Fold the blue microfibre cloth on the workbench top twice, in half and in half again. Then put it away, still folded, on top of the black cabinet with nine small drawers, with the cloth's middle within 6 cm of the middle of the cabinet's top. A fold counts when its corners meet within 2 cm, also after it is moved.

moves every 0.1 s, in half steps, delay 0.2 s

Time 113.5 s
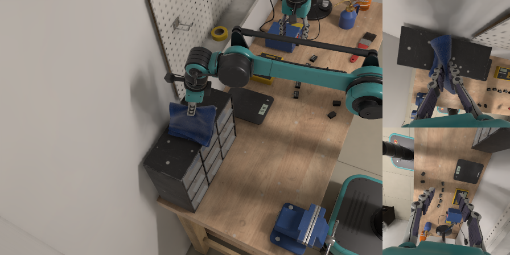C555 R559734496500600500413500550060e659653458 L466733427476596516507486599010e584684387

L561444460520456498500
L574458461521456500500
L583474462520454498500
L586488461520454498500
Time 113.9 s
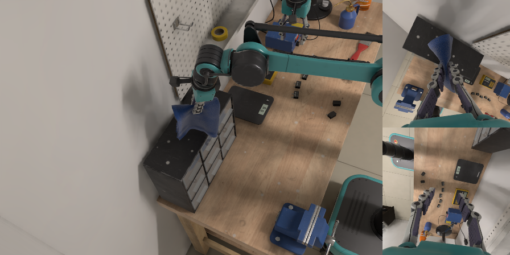C555 R559734496500600500413500550060e659653458 L473723420472594520482475595010e593669381

L584506462520456498500
L583520464520456498500
L578536468520456498500
L570546470520456498500
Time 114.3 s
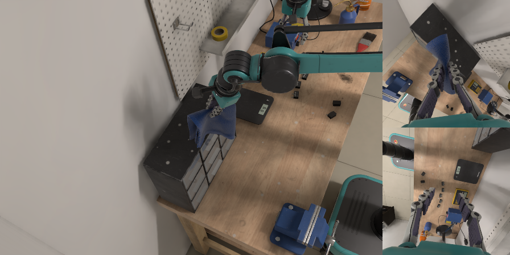C555 R559734496500600500413500550060e658653458 L485721414468592523462465586010e610655376

L559560475520456496500
L548568479520456496500
L535572485520458498500
L524570490518460499500
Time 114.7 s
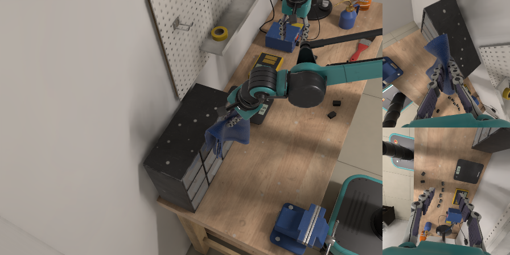C555 R559734496500600500413500550060e658653458 L497730409462589525440456567010e622648372

L515558495516468499500
L510546499512476498500
L504528501
L502512501502492499500
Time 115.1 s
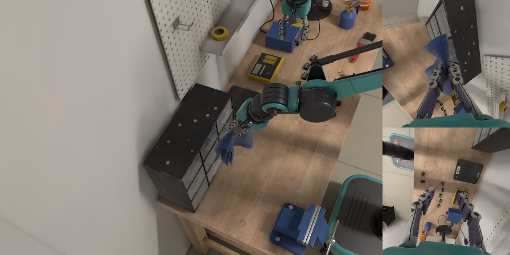C555 R559734496500600500413500550060e658653458 L500742407457587525428450548010e624647372

hold
hold
hold
hold
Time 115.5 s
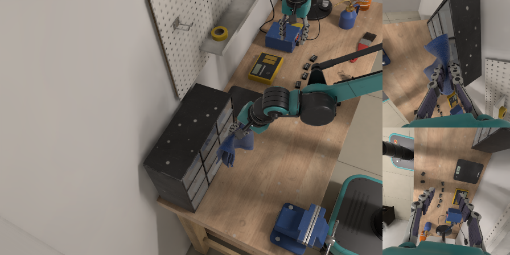C555 R559734496500600500413500550060e658653458 L500745407457587525425450544010e623648372

hold
hold
L500496500
hold
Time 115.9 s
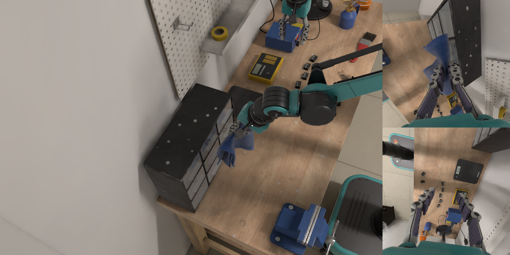C555 R559734496500600500413500550060e658653458 L500745407456587525425450544010e623648372

hold
hold
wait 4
L486496510503498503500
L469496520504498505500
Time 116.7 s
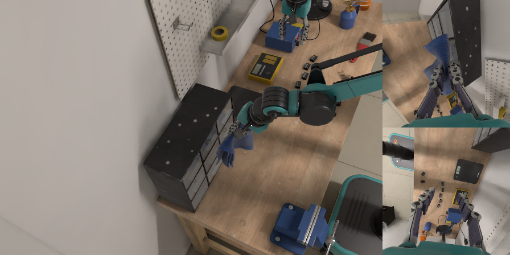C555 R559734496500600500413500550060e658653458 L500745407456587525425450544010e623648372

L445498534507498508500
L427498543507500510500
L419500548508500512500
L415502551508500512500
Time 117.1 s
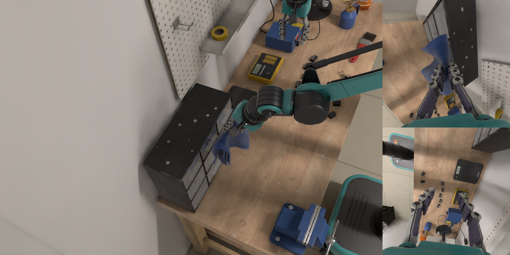C555 R559734496500600500413500550060e658653458 L496745410455585526426448543010e619650373

L417508551509498514500
L419516548509498514500
L420528547509498514500
L420536546509500514500
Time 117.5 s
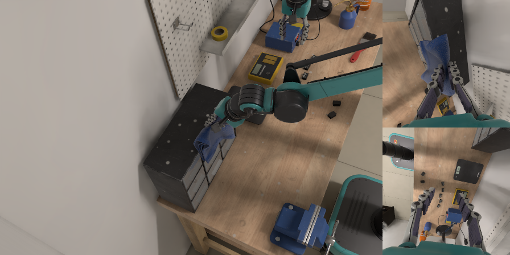C555 R559734496500600500413500550060e658653458 L482746418450582529429442540010e609655376

L420538546508500512500
L420532547506500513500
L424524546506500513500
L431516542506500513500
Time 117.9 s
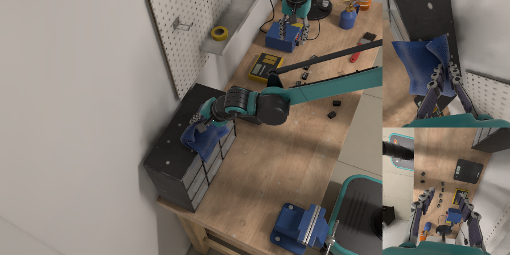C555 R559734496500600500413500550060e659653458 L466753426444576533434435537010e599664380

L442510535508500512500
L454506527507500510500
L472502517
hold
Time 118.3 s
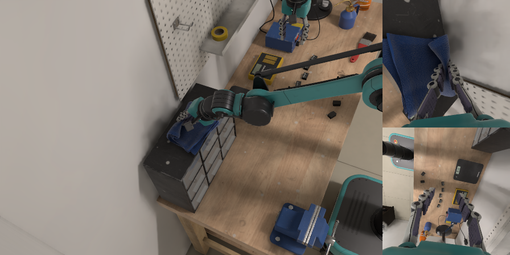C555 R559734496500600500413500550060e659653458 L456756433440572535437431535010e590674383

hold
hold
L502494501501500502500
hold
L508484498
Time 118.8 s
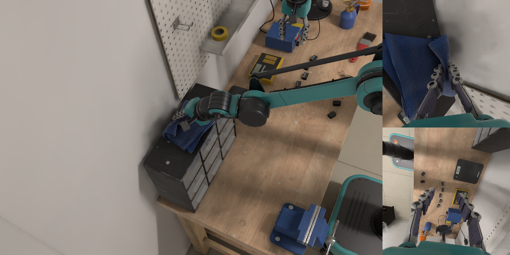C555 R559734496500600500413500550060e659653458 L452757435438570536439428534010e588677384

L515466493
L527440485
L540418479500500500500
L553404473497500497500
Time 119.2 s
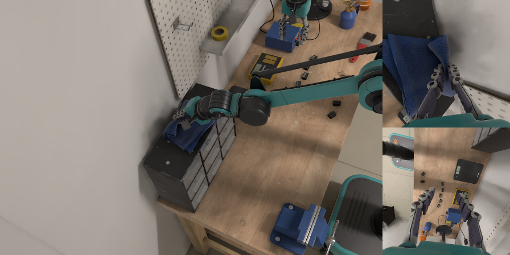C555 R559734496500600500413500550060e659653458 L453754434438570536439428534010e589676384

L561396469493500492500
L570398464492500488500
L579404459491500484500
L588416454491500484500
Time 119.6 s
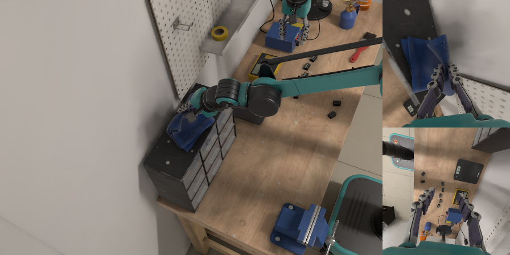C555 R559734496500600500413500550060e659653458 L461739430440572535437431536010e597666381

L598430451491500484500
L603456447489500485500
L607486446488500483500
L597520449489500485500
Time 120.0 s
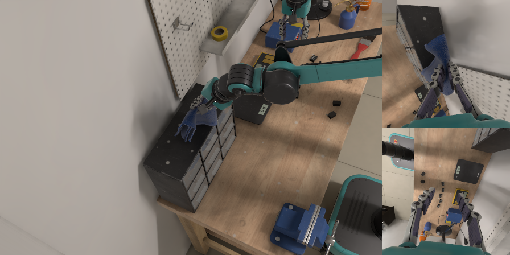C555 R559734496500600500413500550060e659653458 L475726422446579531432438539010e609656377

L578550459
L553566473496500493500
L529568485
L515552493
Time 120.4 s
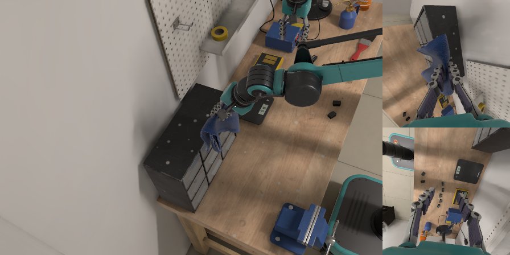C555 R559734496500600500413500550060e658653458 L489730414452583527428445542010e620649374

L506530498
hold
L504500501
hold
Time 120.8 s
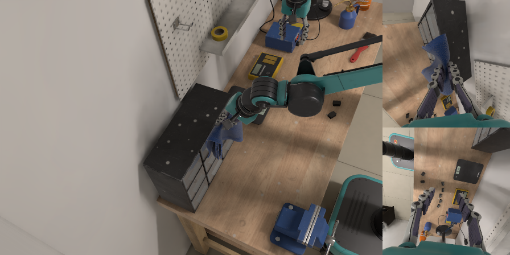C555 R559734496500600500413500550060e658653458 L491739413453584526427446542010e619650374

hold
hold
hold
hold
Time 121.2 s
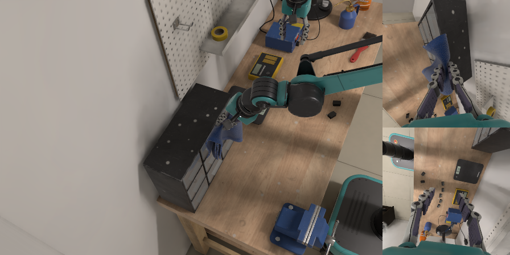C555 R559734496500600500413500550060e658653458 L491739413453584526427446542010e619650374

L504496501499500498500
hold
hold
hold
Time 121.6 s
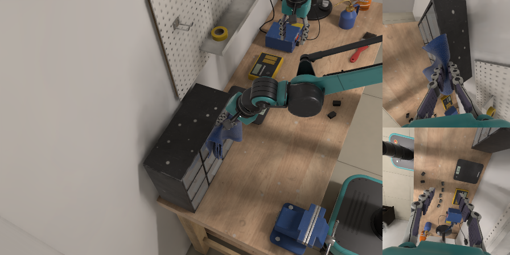C555 R559734496500600500413500550060e658653458 L491739413453584526427446542010e619650374

hold
hold
hold
hold
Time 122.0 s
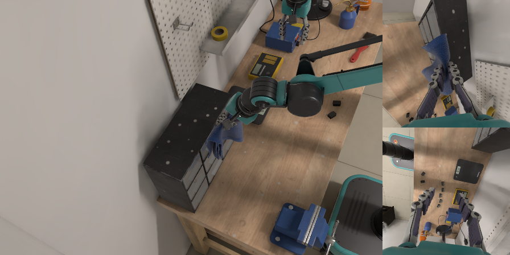C555 R559734496500600500413500550060e658653458 L491739413454585526427447542010e619650374

hold
hold
hold
hold
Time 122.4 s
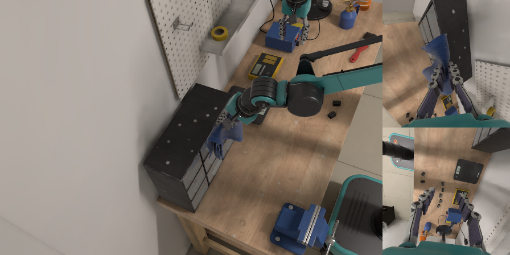C555 R559734496500600500413500550060e658653458 L491739413454585526427447542010e619650374

hold
hold
hold
hold
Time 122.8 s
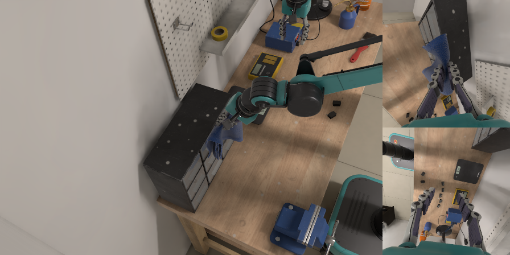C555 R559734496500600500413500550060e658653458 L491739413454585526427447542010e619650374

hold
hold
hold
hold
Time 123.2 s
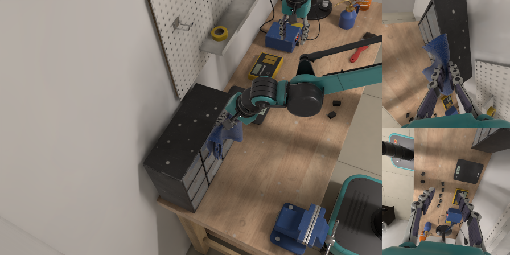C555 R559734496500600500413500550060e658653458 L491739413454585526427447542010e619650374

hold
hold
hold
hold
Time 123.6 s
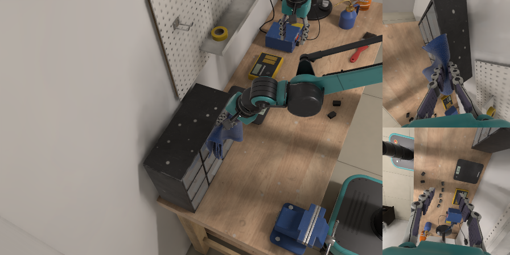C555 R559734496500600500413500550060e658653458 L491739413454585526427447542010e619650374

L488496508
L470496518
L449498530
L435500539
L427500543
L424500544
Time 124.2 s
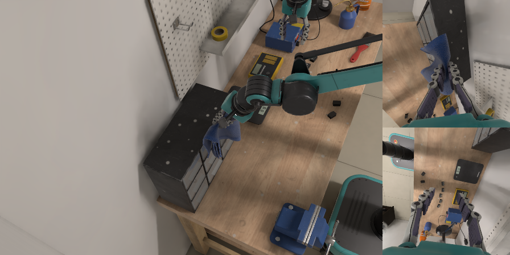C555 R559734496500600500413500550060e658653458 L487739415454585526426447542010e615652375

L424500544
L426504544499500498500
L427516543497500497500
L433530540496500493500
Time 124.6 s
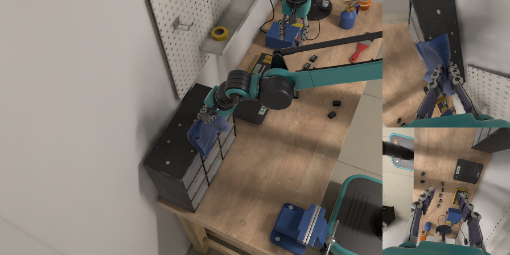C555 R559734496500600500413500550060e659653458 L475740422454585526426448542010e604659379

L440546537496500493500
L447558533495500491500
L456562528495500491500
L463558522495500491500
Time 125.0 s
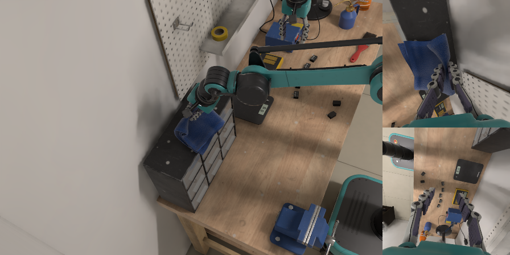C555 R559734496500600500413500550060e659653458 L463744429457587524424451543010e592672384

L472552517496500493500
L479542513496500493500
L488526508
hold
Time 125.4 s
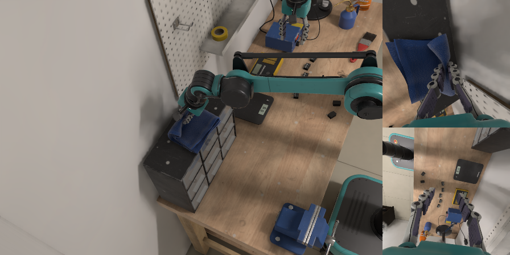C555 R559734496500600500413500550060e659653458 L456755433462590522422456545010e582686388

hold
L504496501
hold
hold
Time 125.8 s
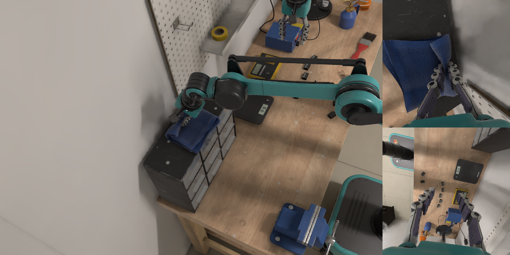C555 R559734496500600500413500550060e659653458 L454758434464591521421458545010e580692389

hold
L504490499500500500528
L504484499
L506482498
L506480498
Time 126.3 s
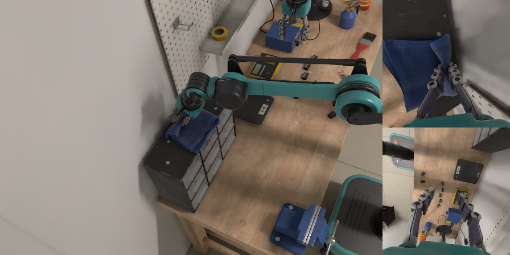C555 R559734496500600500413500550060e659653458 L454758434464591521421458545010e580692389

L510470493502498499500
L516456483504496501500
L521442460513492500500
L522436435519488500500
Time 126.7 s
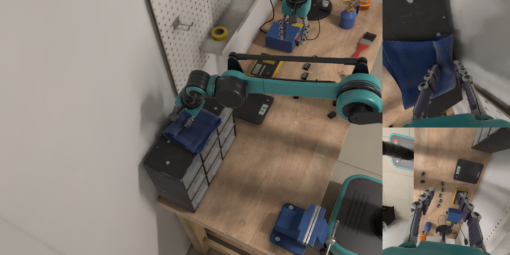C555 R559734496500600500413500550060e659653458 L454755434464591521421458545038e580691389

L519442406527484498500
L512458388530480497500
L504476375532480496500
L494492372533478498500
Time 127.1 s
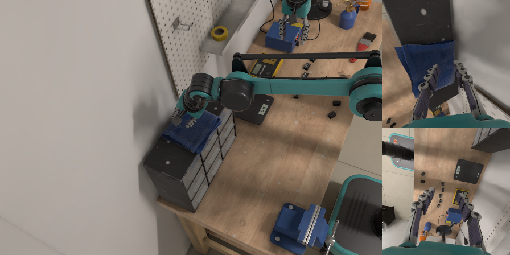C555 R559734496500600500413500550060e659653458 L457747425462589527419455536038e585680382

L486506373531480499500
L478516375531480499500
L471522385530480497500
L467526399529480498500
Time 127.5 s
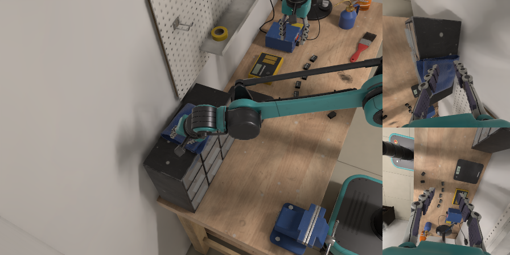C555 R559734496500600500413500550060e659653458 L456744407460584537415451520038e587674371

L469524420527482498500
L473522439523484499500
L483512464516490499500
hold
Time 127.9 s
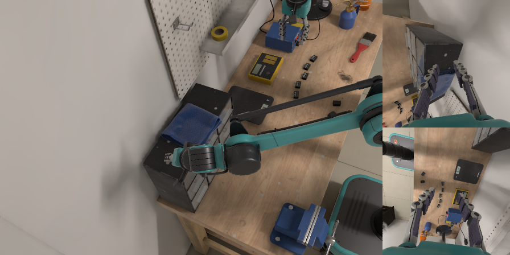C555 R559734496500600500413500550060e659653458 L450749387457577547413451500038e583679362

hold
hold
hold
hold
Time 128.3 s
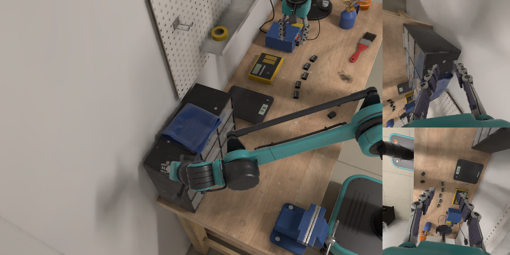C555 R559734496500600500413500550060e659653458 L448751383455574551413452493038e581683359

hold
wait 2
L518496499497500511486
L534496494497502524500
L553498490494502535500
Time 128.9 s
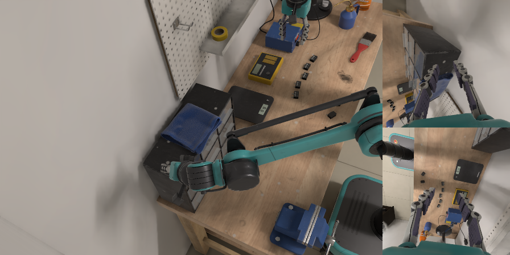C555 R559734496500600500413500550060e659653458 L448751383455574550413452492038e581683359

L567500488493504540500
L575504494492504542500
L579510499491504545500
L580514509491504545500
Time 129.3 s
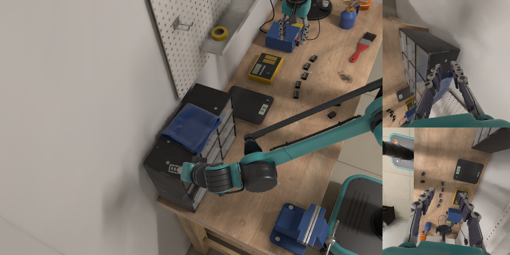C555 R559734496500600500413500550060e659653458 L454752381444566549422438494024e589673359

L580518515491504545500
L579520524491504545500
L575522531491504545500
L567526540493504544500
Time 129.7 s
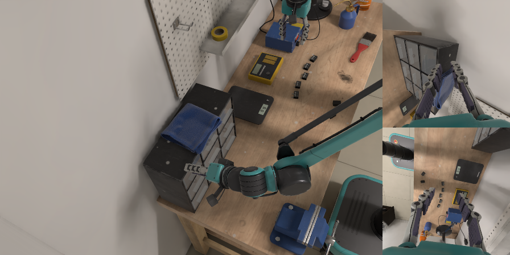C555 R559734496500600500413500550060e658653459 L465754381431554548438422499024e596665359

L556528548493506544500
L539528553493506544500
L523526554491504540500
L506520548494502533500
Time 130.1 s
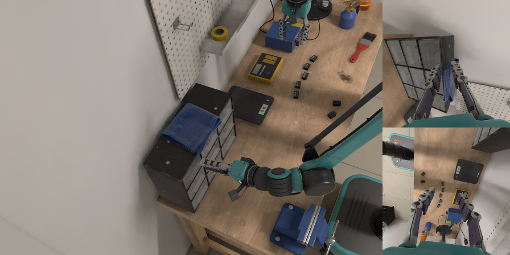C555 R559734496500600500413500550060e658653458 L477759387419534548463407504024e595666361

L497514537495502525500
L494506523
hold
hold
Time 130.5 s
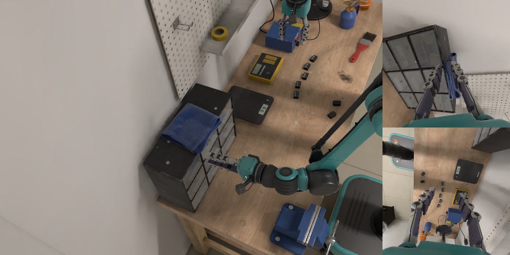C555 R559734496500600500413500550060e658653458 L479763395415520548481402508024e588674365

hold
hold
hold
L493496512
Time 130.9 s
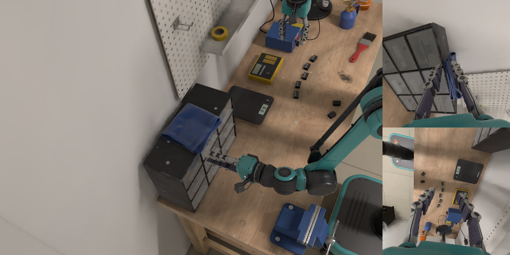C555 R559734496500600500413500550060e659653458 L478764396414517549485401509024e586675365

L482496522
L475496529
L475496527
L481496520
L486496515
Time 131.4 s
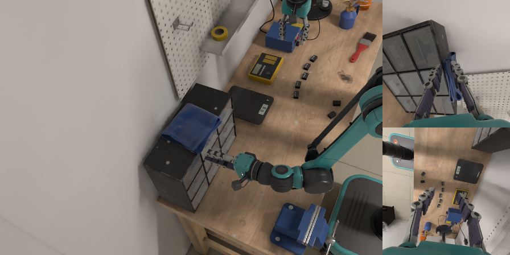C555 R559734496500600500413500550060e658653458 L476764399414517549485402509024e586676367

hold
L497494505
L501486502
L502480501
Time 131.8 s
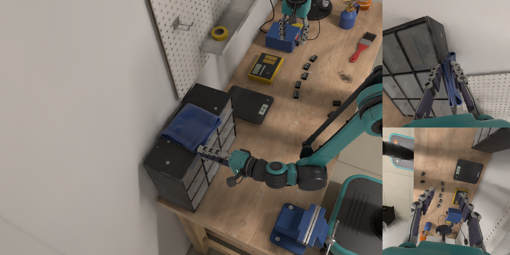C555 R559734496500600500413500550060e658653458 L473764402414517549485401509024e585677368

L501476502
L501478502
L497482505
L495486506
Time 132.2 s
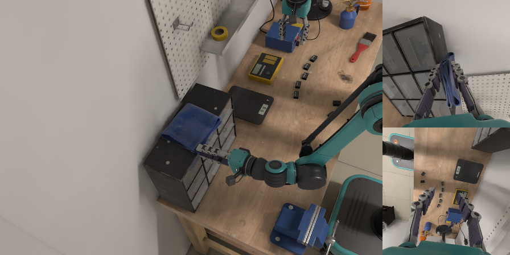C555 R559734496500600500413500550060e658653458 L472762402414517549485402509024e586676368

L495492506
L499496502500500500476
L502502499
L504508499
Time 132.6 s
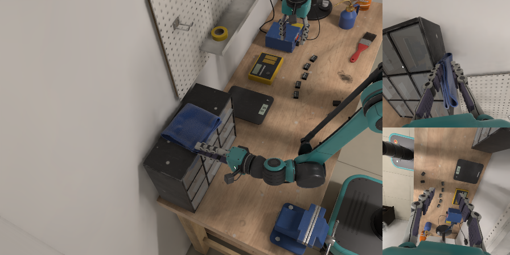C555 R559734496500600500413500550060e658653458 L471760403414517549485402509024e587675369

hold
hold
L504498501
hold
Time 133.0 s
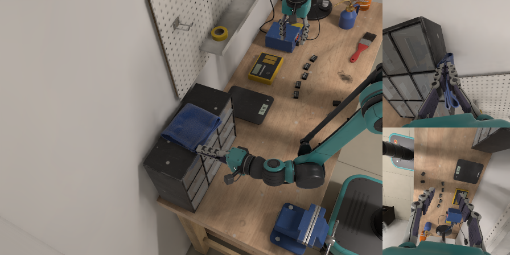C555 R559734496500600500413500550060e658653458 L471762403414517549485402509002e586676368

hold
L500496500
L497496497500502500500
L493496496
L490496495
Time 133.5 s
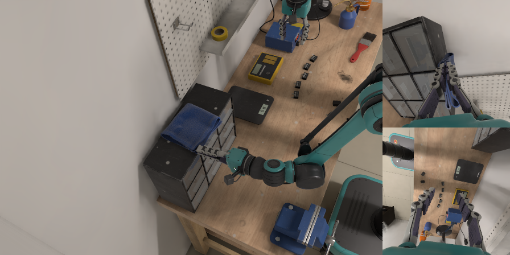C555 R559734496500600500413500550060e658653458 L471762403414517549485402509002e586676368

L491496497
L491496497
hold
L498496501
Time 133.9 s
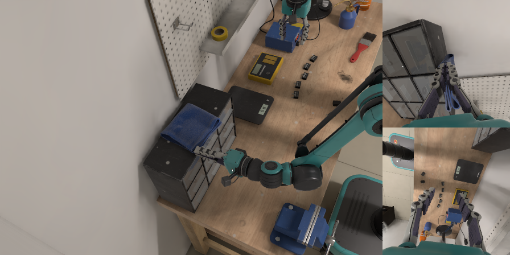C555 R559734496500600500413500550060e658653458 L469762402415517549485402509002e585677368

hold
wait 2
L502492501
L501488502500498500500
L497486503
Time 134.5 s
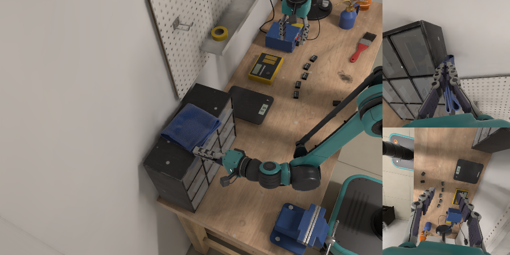C555 R559734496500600500413500550060e658653458 L468762402415517549485402509002e585677368

L495486504
L495488504
L495492506
L497494505
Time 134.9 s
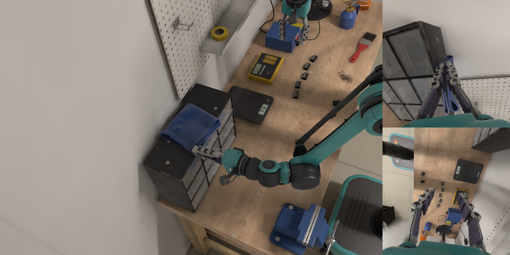C555 R559734496500600500413500550060e658653458 L468761402414518549485402508002e586676368

hold
hold
hold
L501496496
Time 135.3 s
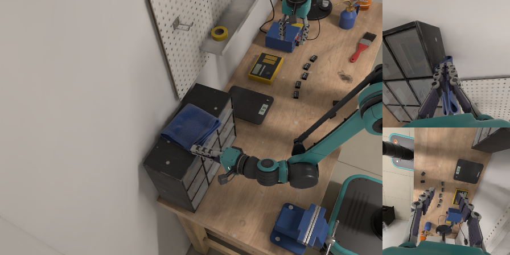C555 R559734496500600500413500550060e658653458 L466760403414517549485402508002e586676368

L500496492
L498498488
L499500490
L499500490
L500500492
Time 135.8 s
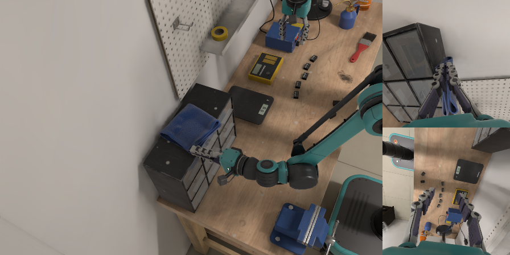C555 R559734496500600500413500550060e659653458 L466760402414517549485402508002e585677368

hold
hold
L502496499
hold
